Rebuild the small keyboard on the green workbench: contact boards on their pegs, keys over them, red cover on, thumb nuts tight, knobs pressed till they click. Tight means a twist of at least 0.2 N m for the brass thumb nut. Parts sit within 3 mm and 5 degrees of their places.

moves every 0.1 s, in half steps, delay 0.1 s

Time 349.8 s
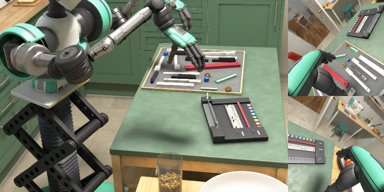C527 R527660620500600499588500452096t515488623i521606624m504606625r487607622l472604602e440642585 L524668738500600500412500548096t515512623i521394624m504394625r487393622l472396602e460676796

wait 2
Li501500500r500511501l500502501
Li502500500m501500500r500542494l502524507
Lm502500500r502564467l506554496
Li502500500r503553447l507562468
Lr502525453l504540454
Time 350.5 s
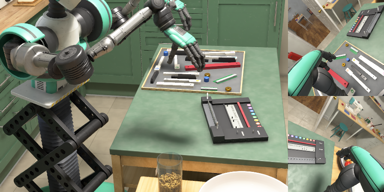C527 R527660620500600499588500452096t515488623i521606624m504606625r487607622l472604602e440642585 L524668738500600500412500548096t515512623i523395624m505394625r488435615l474421609e460676796

Lr501504475l502513464
hold
Lr500500498
Lr500500498l501500498 B502495501
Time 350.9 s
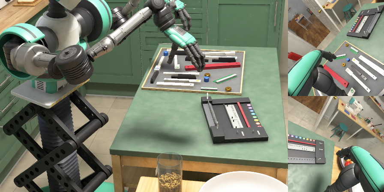C527 R527660620500600499588500452096t515488623i521606624m504606625r487607622l472604602e440642585 L524668738500600500412500548096t515512623i524395624m506394625r490460568l478461564e460676796

B508484502
Ll500500498 B516470504
L499496486l500500498 B521460505
B522456506
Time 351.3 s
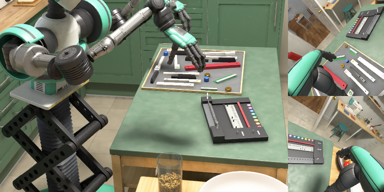C527 R527660615500600498588499453096t515488623i521606624m504606625r487607622l472604602e440642578 L523669734500600500412500548096t515512623i524395624m506394625r490460566l479461562e460676789

B520460505
Ll500500499 B515471504
B507486502
hold
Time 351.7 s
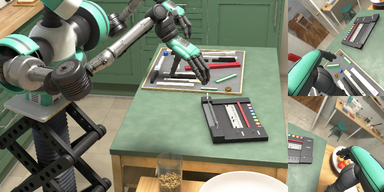C527 R527661595500600500589500454096t515488623i521606624m504606625r487607622l472604602e442642561 L522668713500600501411499546096t515512623i524395624m506394625r490460566l479461560e458676772

hold
hold
hold
hold
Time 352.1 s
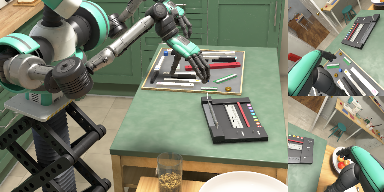C527 R528660597500600499589500454096t515488623i521606624m504606625r487607622l472604602e442642560 L522669715500600500411500546096t515512623i524395624m506394625r490460566l478461560e458676771

hold
hold
R483498492
R464500475
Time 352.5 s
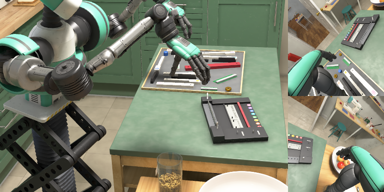C527 R528660596500600499589500454096t515488623i521606624m504606625r487607622l472604602e442642560 L522668714500600500411500546096t515512623i524395624m506394625r490460566l478461560e458676771

R442500455
R427498445
R417498440
R415498440
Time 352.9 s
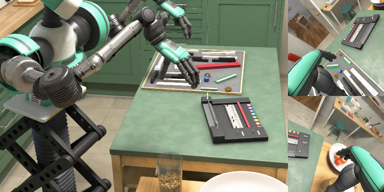C527 R517660588500600499589499454096t515488623i521606624m504606625r487607622l472604602e432644550 L522668714500600500411500546096t515512623i524395624m506394625r490460566l478461560e458676771

R415498440
R415500438
R413500438
R413498438
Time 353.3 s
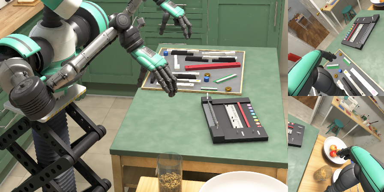C527 R499660576500600499589499454096t515488623i521606624m504606625r487607622l472604602e414647539 L522668714500600500411500546096t515512623i524395624m506394625r490460566l478461560e458676771

R415498438
R415498438
R415500438
R413498440500498500500
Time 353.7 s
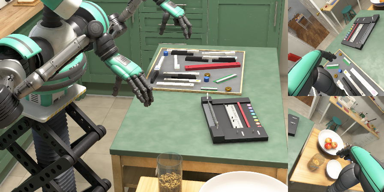C527 R478660561500600500589500454096t515488623i521606624m504606625r487607622l472604602e386649534 L522668714500600500411500546096t515512623i524395624m506394625r490460566l478461560e458676771

R415498440
R417498440
R426500447
R440500456
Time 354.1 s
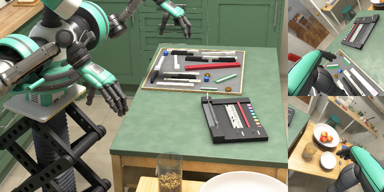C527 R462660550501600500589499455096t515488623i521606624m504606625r487607622l472604602e367648536 L522668714500600500411500546096t515512623i524395624m506394625r490460566l478461560e458676771

R457498468
R470498477
R485500489
R494500495
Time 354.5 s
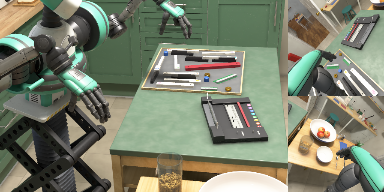C527 R452660543500600500589500455096t515488623i521606624m504606625r487607622l472604602e353646542 L522668714500600500411500546096t515512623i524395624m506394625r490460566l478461560e458676771

hold
hold
hold
L500500498
L500502496500504502500
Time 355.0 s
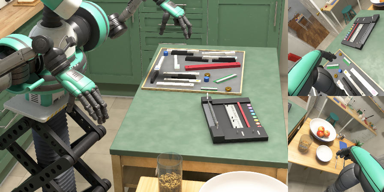C527 R451660542500600500589500455096t515488623i521606624m504606625r487607622l472604602e352646542 L522668714500600500411500546096t515512623i524395624m506394625r490460566l478461560e458676771

L503504494500506502500
L505506490498510502500e511506493
L507508485498514504500e517510491
L510510481497516506500e521506490
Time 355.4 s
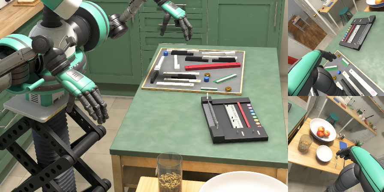C527 R451660542500600500589500455096t515488623i521606624m504606625r487607622l472604602e352646542 L523669713498600500414499551096t515512623i524395624m506394625r490460566l478461560e459676771

L510512477495520506500e519506490
L509512473495524506500e521506488
L511514469495526506500e525506486
L513514465496528504500e527502486
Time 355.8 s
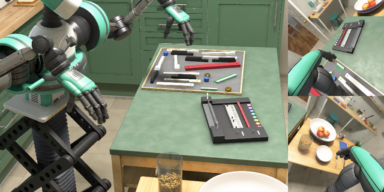C527 R451660542500600500589500455096t515488623i521606624m504606625r487607622l472604602e352646542 L525672707493600498423496564096t515512623i524395624m506394625r490460566l478461560e463677768

L513516463496532504500e530504485
L514516461495534506500e534502481
L514514459495534506500e534500481
L514514459496534504500e534496481
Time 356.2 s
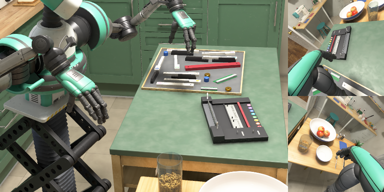C527 R451660542500600500589500455096t515488623i521606624m504606625r487607622l472604602e352646542 L528675699488599498441495581096t515512623i524395624m506394625r490460566l478461560e470678765

L514516459496536502500e534496481
L514516459496536502500e534494479
L516516461496536502500e534490479
L517516463496534502500e532484481
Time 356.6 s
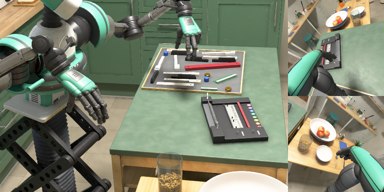C527 R451660542500600500589500455096t515488623i521606624m504606625r487607622l472604602e352646542 L530679690486599499465496593096t515512623i524395624m506394625r490460566l478461560e477676761

L517516467496532500500e530482483
L519516472496532500500e528480484
L520516476496530500500e528476484
L522516482496526498500e523474488
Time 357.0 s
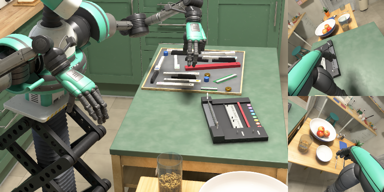C527 R451660542500600500589500455096t515488623i521606624m504606625r487607622l472604602e352646542 L534682684485599500489498599096t515512623i524395624m506394625r490460566l478461560e484672757

L523516488498524496500e519474490
L524516496498522496500e517470491
L526512500498520496500e515468493
L528514507498516496500e512470495
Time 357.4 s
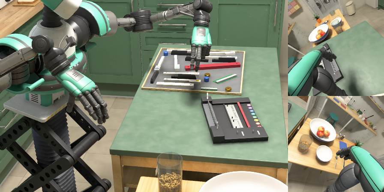C527 R451660542500600500589500455096t515488623i521606624m504606625r487607622l472604602e352646542 L539686682487599501506499600096t515512623i524395624m506394625r490460566l478461560e489666754

L529512511496512496500e510470497
L529510517496510496500e506468501
L528510523499510494500e504472500
L528508525499508494500e502478500
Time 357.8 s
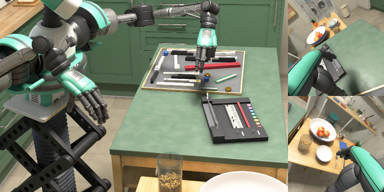C527 R451660542500600500589500455096t515488623i521606624m504606625r487607622l472604602e352646542 L546688685490599501516501599096t515512623i524395624m506394625r490460566l478461560e491660753

L528508527499506494500e502478500
L526506526499504494500e498478504
L524504528499502494500e502478502
L522504528499502494500e498484504
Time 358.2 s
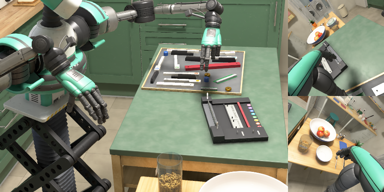C527 R451660542500600500589500455096t515488623i521606624m504606625r487607622l472604602e352646542 L552690690494600500520501598096t515512623i524395624m506394625r490460566l478461560e492655753

L520502526499502494500e500486502
L518502524498502496500e498486502
L514500521498500496500
L511500517
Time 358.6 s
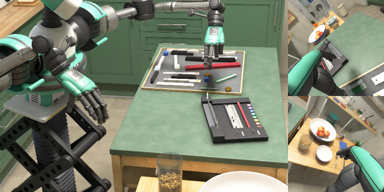C527 R451660542500600500589500455096t515488623i521606624m504606625r487607622l472604602e352646542 L556691696498600498521502598096t515512623i524395624m506394625r490460566l478461560e492652754

L507500513500500498500
L505500509
L504500504500500498500
hold
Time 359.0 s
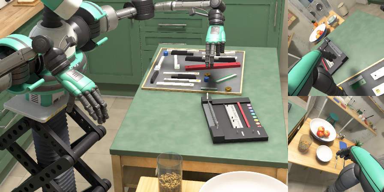C527 R451660542500600500589500455096t515488623i521606624m504606625r487607622l472604602e352646542 L558691698499600498521502598096t515512623i524395624m506394625r490460566l478461560e491651754

hold
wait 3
L498498498
hold
hold
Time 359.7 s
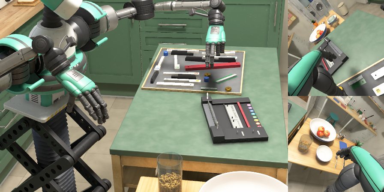C527 R451660542500600500589500455096t515488623i521606624m504606625r487607622l472604602e353646542 L558691698500600498521502598096t515512623i524395624m506394625r490460566l478461560e491651754

hold
L496516504t500495501i500509501m500506500
L493536507t500489501i500514501m500511500
L493562507t500489501i500514501m500512500e491506509
L496582504t500487500i500511500m500512500e493508505
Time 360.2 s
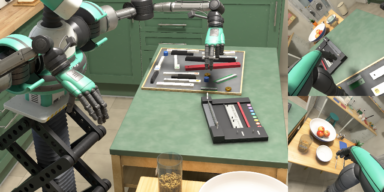C527 R451660542500600500589500455096t515488623i521606624m504606625r487607622l472604602e352646542 L557694698500600498521502598091t515507624i524403626m506399625r490460566l478461560e490652755

L498584500t500488500i500511500m500512500
L500576500t500487500i500511500m500512500
L500554500t500487500i500511500m500512500
L500536500t500488500i500512500m500512500
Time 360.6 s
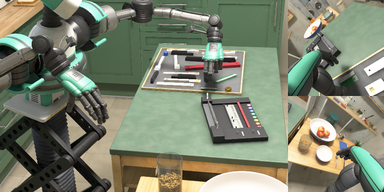C527 R451660542500600500589500455096t515488623i521606624m504606625r487607622l472604602e352646542 L556711699499600498521502598061t515492624i524418626m506414625r490460566l478461560e490655755

L500516500t500490500i500512500m500512500
Lt500491500i500511500m500512500
Lt500491500i500506500m500505500
Lt500492500i500504500m500505500
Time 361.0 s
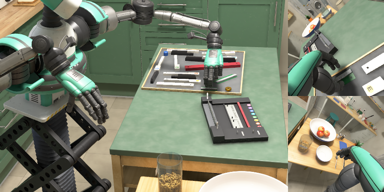C527 R451660542500600500589500455096t515488623i521606624m504606625r487607622l472604602e352646542 L556716699499600498521502598034t515479624i524432626m506429625r490460566l478461560e490656755

Lt500497500m500504500
L500500502m500501500
L502502504500496500500t500494499i499503499m500504499r500499499l501500499
L502508504500494500500t500498500i500500499m501501500r500499500l501500500
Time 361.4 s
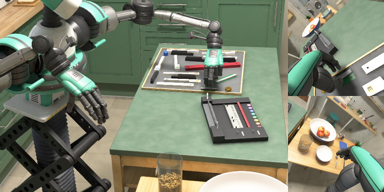C527 R451660542500600500589500455096t515488623i521606624m504606625r487607622l472604602e352646542 L556716699500600498521502598023t515473624i524436626m506434625r490460566l478461560e490656755

L500514500t500499500i500499500
L498518500r500500501
L500520500
L500520500
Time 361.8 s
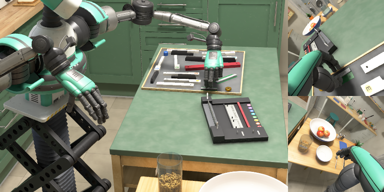C527 R451660542500600500589500455096t515488623i521606624m504606625r487607622l472604602e352646542 L557719699500600498518502598020t515471624i524435625m507435625r490459566l479461560e490656755

L500516498
L500510500
hold
hold
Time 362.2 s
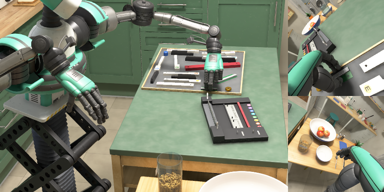C527 R451660542500600500589500455096t515488623i521606624m504606625r487607622l472604602e352646542 L557721699500600498518502598020t515471624i524436625m507435625r490460566l479461560e490657755

hold
L500506502
L500504502t500497500i500502500m500503500
Lt500495500i500504500m500505500
Lm500505500
L500504502t500496500i500505500m500506500
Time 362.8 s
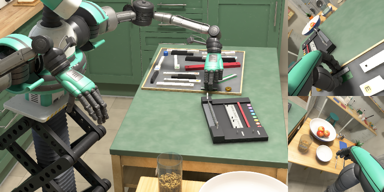C527 R451660542500600500589500455096t515488623i521606624m504606625r487607622l472604602e352646542 L557721699500600497518503598015t515468624i524437626m507439625r490460566l479461560e490657755

Lt500496500i500506500m500506500
Lt500496500i500505500m500503500
Lt500499500i500501500
Lt500496498i499501499m499503498r500500498l500500499
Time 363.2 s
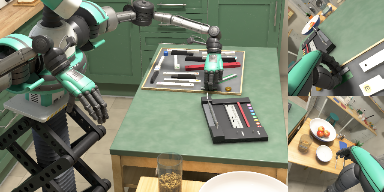C527 R451660542500600500589500455096t515488623i521606624m504606625r487607622l472604602e352646542 L557722699500600498518502598009t515466625i524442626m507442626r490460566l479461560e490657755

Lr500500497l500500498
hold
Lt500497499m500502499r500500497l500500498
hold
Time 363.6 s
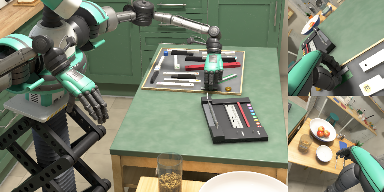C527 R451660542500600500589500455096t515488623i521606624m504606625r487607622l472604602e352646542 L557722699500600498518502598009t515466624i523441625m506443625r490460564l479461558e490657755

hold
L500496500r500499499l500499499
L500492500
L500488500
L500486500
